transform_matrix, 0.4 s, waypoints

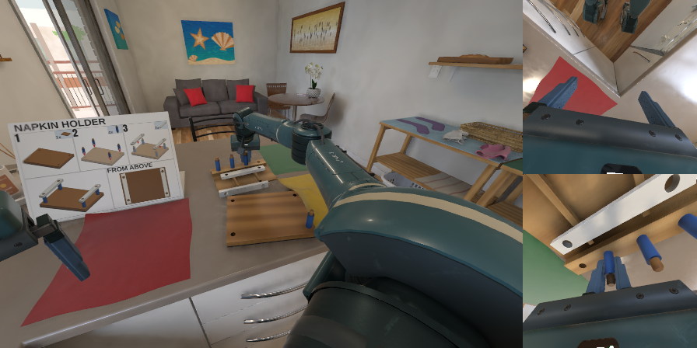R 612 -571 947, 25 -23 -94, 66 75 0, 16. L 350 40 1104, 0 0 -100, 0 100 0, 110. Base. Head -49 33. Camera 88 -67 1334, 55 -64 -54, -76 -65 0
right matrix: -0.704 0.664 0.251 0.612 0.624 0.747 -0.229 -0.571 -0.340 -0.004 -0.941 0.947; gripper: 0.016
left matrix: -1.000 -0.002 0.000 0.350 -0.002 1.000 -0.001 0.040 0.000 -0.001 -1.000 1.104; gripper: 0.110
base: 0.000 0.000 0.000
head: -0.857 0.570

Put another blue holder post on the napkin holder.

right matrix: -0.703 0.665 0.252 0.598 0.624 0.747 -0.230 -0.552 -0.341 -0.005 -0.940 0.988; gripper: 0.000
head: -0.853 0.570
